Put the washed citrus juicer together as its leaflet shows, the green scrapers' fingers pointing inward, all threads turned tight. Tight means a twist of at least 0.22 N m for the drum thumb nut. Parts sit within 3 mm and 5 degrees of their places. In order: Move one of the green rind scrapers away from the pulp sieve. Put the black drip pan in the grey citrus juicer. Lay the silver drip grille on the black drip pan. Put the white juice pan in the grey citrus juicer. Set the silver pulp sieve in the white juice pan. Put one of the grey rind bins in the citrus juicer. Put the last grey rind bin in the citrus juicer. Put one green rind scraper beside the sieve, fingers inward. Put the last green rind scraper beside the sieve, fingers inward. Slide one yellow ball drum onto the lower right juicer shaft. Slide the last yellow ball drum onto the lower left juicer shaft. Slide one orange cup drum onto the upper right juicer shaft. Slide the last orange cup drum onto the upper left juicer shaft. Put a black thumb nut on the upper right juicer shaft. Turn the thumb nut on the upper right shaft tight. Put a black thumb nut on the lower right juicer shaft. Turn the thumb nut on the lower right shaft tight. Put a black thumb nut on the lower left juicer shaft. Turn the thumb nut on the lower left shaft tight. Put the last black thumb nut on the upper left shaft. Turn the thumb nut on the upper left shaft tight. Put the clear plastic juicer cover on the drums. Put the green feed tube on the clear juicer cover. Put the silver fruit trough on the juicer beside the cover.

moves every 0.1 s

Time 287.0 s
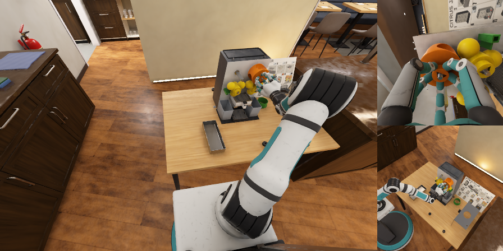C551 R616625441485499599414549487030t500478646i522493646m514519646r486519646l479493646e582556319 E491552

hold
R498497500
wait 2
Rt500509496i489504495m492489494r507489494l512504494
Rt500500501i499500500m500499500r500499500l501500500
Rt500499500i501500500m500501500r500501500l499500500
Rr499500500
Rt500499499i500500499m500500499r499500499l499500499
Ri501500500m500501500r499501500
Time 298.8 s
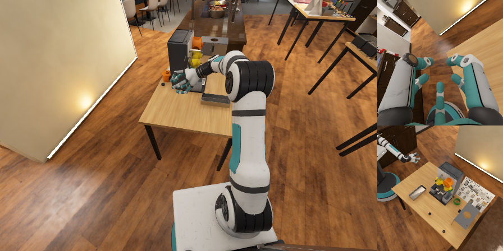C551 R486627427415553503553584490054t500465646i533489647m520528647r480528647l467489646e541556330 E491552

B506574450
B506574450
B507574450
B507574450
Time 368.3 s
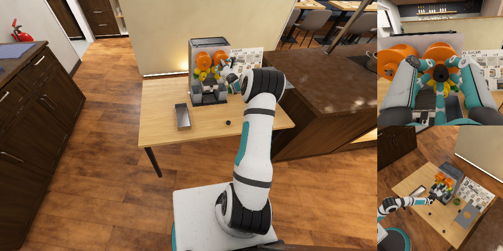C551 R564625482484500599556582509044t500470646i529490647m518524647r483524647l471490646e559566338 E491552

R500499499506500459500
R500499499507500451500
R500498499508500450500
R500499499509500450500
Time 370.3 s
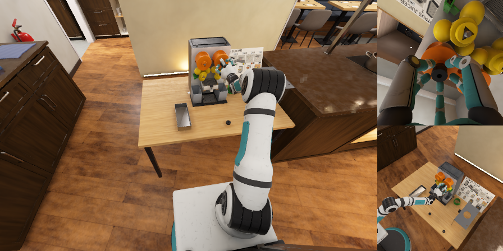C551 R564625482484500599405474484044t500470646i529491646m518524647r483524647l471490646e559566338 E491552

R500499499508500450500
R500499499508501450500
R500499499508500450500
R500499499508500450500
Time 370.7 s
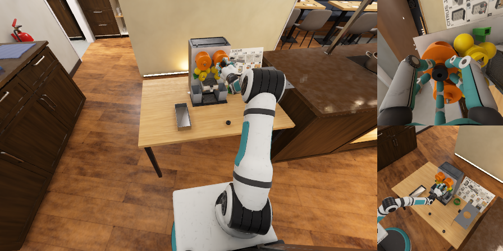C551 R564625482484500599410541486044t500470646i529491646m518524647r483524647l471490646e559566338 E491552

R501498499508500450500
R500499499508500450500
R500499499509500450500
R500499499508500450500
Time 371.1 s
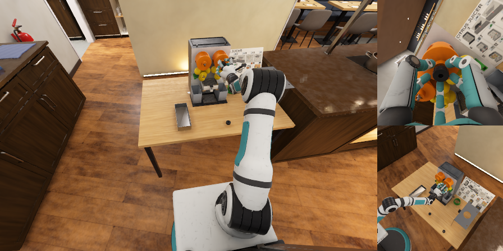C551 R564625482484500599474596496044t500470646i529491646m518524647r483524647l471490646e559566338 E491552

R500499499507500455500
R500498499505500474500
R500499499502500492500
hold
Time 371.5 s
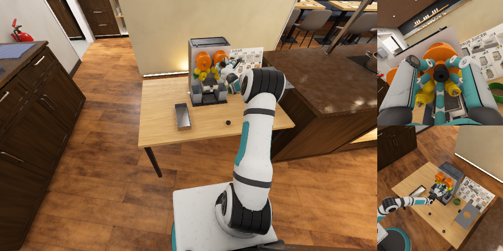C551 R564625482484500599516599503044t500470646i529491646m518524647r483524647l471490646e559566338 E491552

hold
Rt500501500i498500500m498498499r501498500l501501500
Rt500504500i495501500m496495499r503496500l504501500
Rt500504500m496496500
Rt500504500i495501500m497496500r503496500l504501500
Rt500504500i495501500m499499500r503496500l504502500
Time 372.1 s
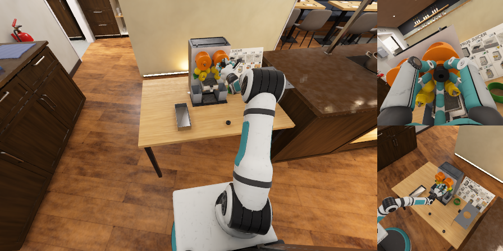C551 R564625482484500599516599503036t500474646i525492647m515521647r485521647l474491646e559566338 E491552

Rt500504500i499500500m501500500l504502500
Rt500501499i496502498m498496498r502497498l502501499
Rt500506496i489504494m493490494r506491494l509503495
R500499499499500505500
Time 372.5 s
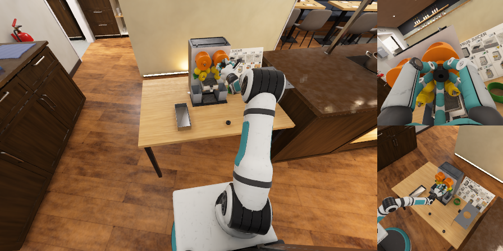C551 R564625482484500599516599503031t500477646i524492647m515520646r487519647l478493646e559566338 E491552

R500498499496500524500t500507496i486505493m491488493r508489493l509503495
R500498498493500542500t500512495i480508489m488483490r512484490l515505492
R500498498493500549500t500516492i475510484m484479485r515480485l521507487
R500499498493500550500t500517491i473511483m483477483r516478483l522507486
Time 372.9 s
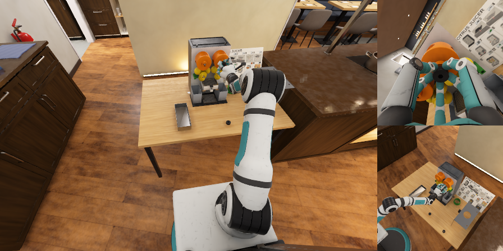C551 R564625482485500599463593494027t500479645i522492646m513518646r487517645l481494644e559566338 E491552

R499499498492500551500t500516491i475511484m484478484r515479484l521507487
R499499498492499551500t500515491i476510485m485479485r515480485l519507488
R499499498492499550500t500514492i477510486m486480486r514482486l518507489
R499499498492500550500i478510487m487481487r514482487
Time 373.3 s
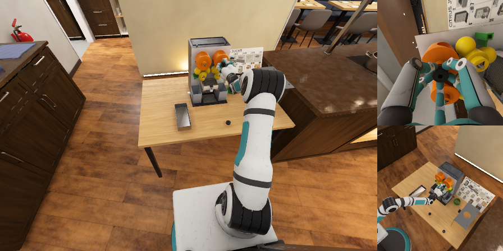C551 R564625482484500599409540486027t500478645i521491646m513518645r487517645l481493644e559566338 E491552

R499499498492500551500r513482487l517507490
R499500498492500551500
R499500498492499550500
R498499498492499550500
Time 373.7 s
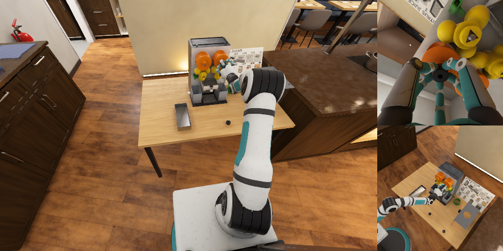C551 R564625482485500599405472485027t500478645i521491646m513518645r487517645l480493644e559566338 E491552

R498499498492500551500
R498499498492500551500
R498499498492499551500
R498499498492499550500
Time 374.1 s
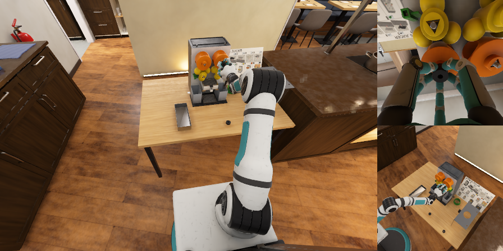C551 R564625482484500599461408494027t500478645i521492646m512518645r487517645l480493644e559566338 E491552

R498499498492500550500i480511487r514483487
R498499498492500551500
R497498498492500551500
R497498498493500550500
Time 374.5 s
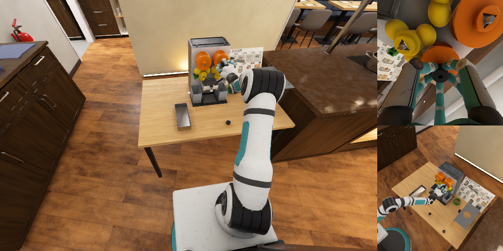C551 R564625482485501599537407506027t500479645i521492646m512518645r487517645l480493644e559566338 E491552

R498498498493499550500
R498498498493499551500
R498498498492500551500i479510487m489479487r515482486l518508489
R498497498492500550500
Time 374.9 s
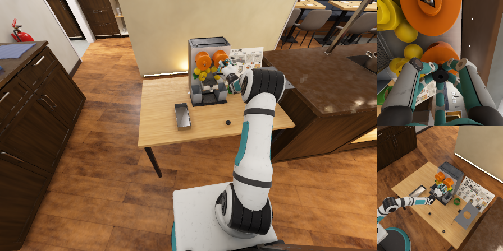C551 R564625482485500599591461514027t500479645i521493646m512518646r487517646l480493644e559566338 E491552

R498497498492500550500
R498497498493499551500
R498497498493500551500
R499497498492500551500
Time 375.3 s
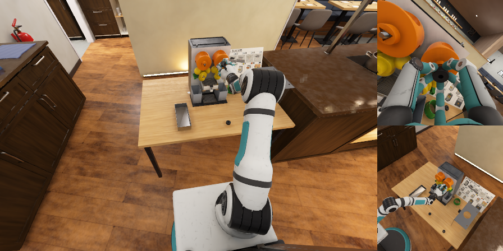C551 R564625482485500599592537514027t500479645i521492646m513518646r488518646l480494644e559566338 E491552

R499498498493500550500
R499498498494500545500t500513493m488479486r513481486l517506489
R499498498496499527500
R499498498499499509500
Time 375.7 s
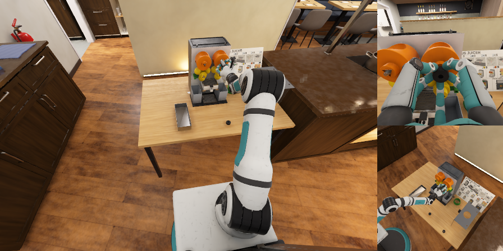C551 R564625482484500599553584508027t500479645i521492646m513518646r488517645l481494644e559566338 E491552

hold
R499498498500500500500
hold
hold
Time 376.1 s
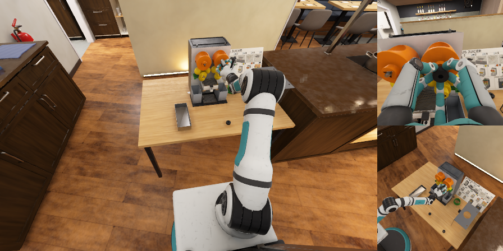C551 R564625482485500599552585508028t500479645i522492646m513518646r487517646l480494644e559566338 E491552

Rt500509496i485508492m491485491r509486492l512505494
Rt500503499i495502498m497495498r503496498l504501498
Rt500499500i501500500m500501500r500501500l499500500
hold
Rt500499499m500500499r500500499
Ri500500499m500500499r500500499l499500499
Rt500497500i502499500m502501500r498502500l497499500
Ri503499499m502502499r498502499
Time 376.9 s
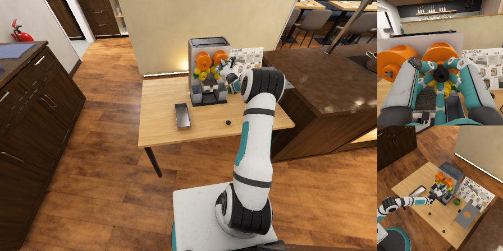C551 R564625482484500599552585508033t500477644i524492646m515521646r486520646l478493644e559566338 E491552

hold
Ri501499500m501501500r499501500
R501499499501500495500t500499500i501500500r499501500l499499500
R501499499504500477500t500498501i502500501m501501501r498502501l497499501
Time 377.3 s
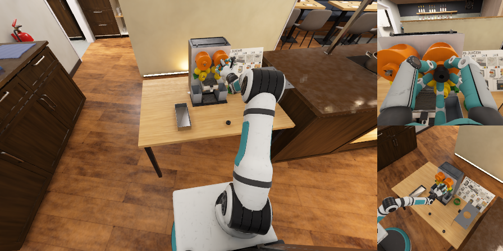C551 R564625482484500599559580509038t500474645i526491646m517523646r484522645l476492645e559566338 E491552

R501499499507500458500t500497501
R500499499508500451500t500497501m501501500l497499502
R500499499508500450500r499501501l497499501
R500499499508500450500l498499501
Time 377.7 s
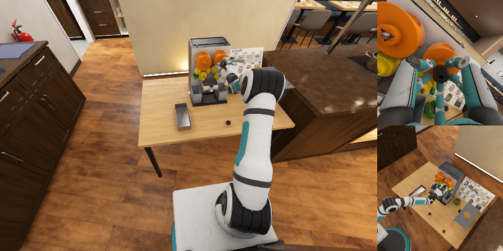C551 R564625482484500599597517516043t500471646i528491646m518524646r483524646l472491646e559566338 E491552

R500498499508500450500
R500498499508500450500
R500499499508500450500
R501499499508500450500
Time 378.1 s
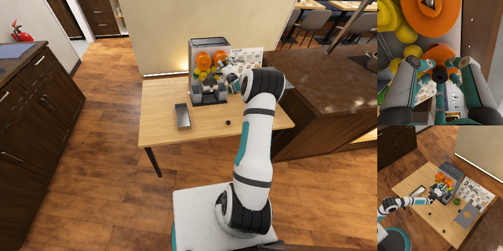C551 R564625482484500599581443513043t500471646i528491646m518524646r482524647l472491646e559566338 E491552

R501499499508500450500
R500499498508500450500
R500499498508500450500
R500498499508500450500
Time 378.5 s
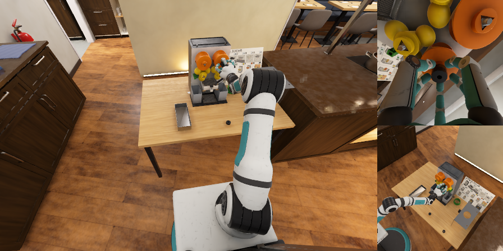C551 R564625482484500599527404504043t500471646i528491646m518524646r482524647l472491646e559566338 E491552

R500498499508500450500
R500499499508500450500
R500499499508500450500
R500499499508500450500
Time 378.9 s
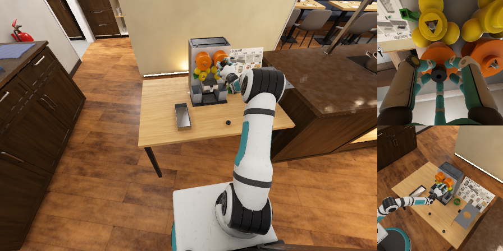C551 R564625482484500599444418491043t500471646i528491646m518524646r482524647l472491646e559566338 E491552

R500499499509500450500
R500499499509500450500
R501499499508500450500
R501498499508501450500
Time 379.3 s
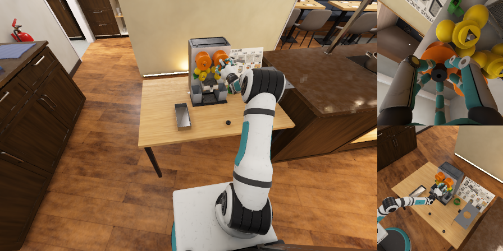C551 R564625482484500599403482484043t500471646i528491646m518524646r482524647l472491646e559566338 E491552

R500498499508501450500
R499499499508500449500
R500499499508500449500
R501499499508500450500
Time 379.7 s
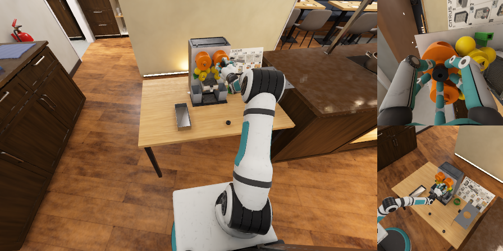C551 R564625482484500599419558487043t500471646i528491646m518524646r482524647l472491646e559566338 E491552

R500499499508500450500
R500499499508500450500
R500499499508500450500
R500499499508500450500
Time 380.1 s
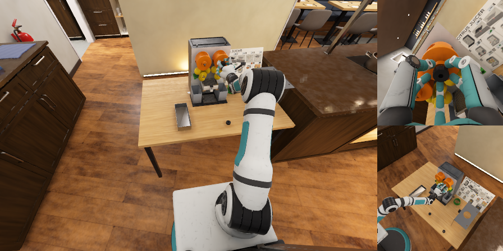C551 R564625482485500599483598497043t500471646i528491646m518524646r482524647l472491646e559566338 E491552

R500499498508500455500
R500499498505500474500
R501499499501500492500
hold
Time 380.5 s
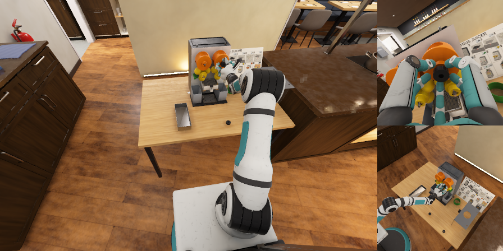C551 R564625482485500599516599502043t500471646i528491646m518524646r482524647l472491646e559566338 E491552

hold
Rt500501500i499501500m499499500r502498500l502501500
Rt500504500i496501500m497497500r503496500l504501500
Rt500504501r503496500l504501500
Rt500504501i496501500m497497500r503496500l505501500
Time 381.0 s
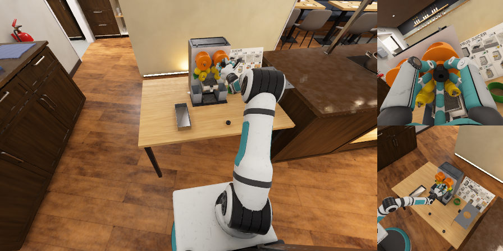C551 R564625482485500599516599502036t500474647i525492646m515522646r485521647l475492647e559566338 E491552

Rt500504500i496502500m498496500r503497500l504502500
Rt500501500i499500500m500499500r501499500l501500500
Rt500505498i493502497m496494497r504494497l506502497
Rt500508496i489504494m493491494r507490494l510503494
R500499499500500505500t500507496m494491495
